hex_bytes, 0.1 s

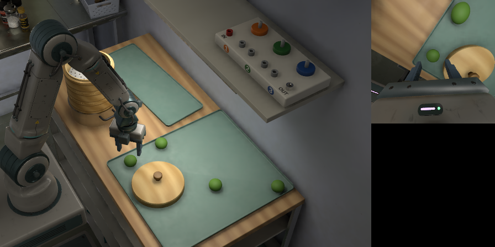R -166 1360 1122, -1 100 0, 96 1 -27, 60. Base. Camera 1442, 1 74 68, 100 -2 0

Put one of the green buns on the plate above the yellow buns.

7FF80085880080080073D800800800
